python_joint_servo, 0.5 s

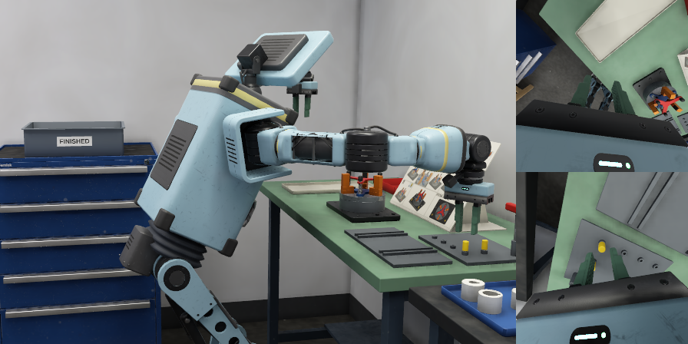R joints 126 72 -100 80 -87 89 -21, 503 -547 80, 1 0 -100, -49 87 0, 29. L joints 149 59 -92 97 111 -114 -109, 455 359 306, 0 0 -100, 49 -87 0, 38. Torso joints 405. Base. Camera -570 -1829 487, 36 92 -17, 93 -36 1
right.servo_j([2.195, 1.260, -1.748, 1.403, -1.521, 1.547, -0.375])
right.gripper.move(0.029)
left.servo_j([2.606, 1.031, -1.602, 1.687, 1.933, -1.985, -1.897])
left.gripper.move(0.038)
torso.move(0.405)
base.move(0.000, 0.000, 0.000)

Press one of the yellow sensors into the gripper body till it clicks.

right.servo_j([2.120, 1.258, -1.760, 1.402, -1.529, 1.460, -0.374])
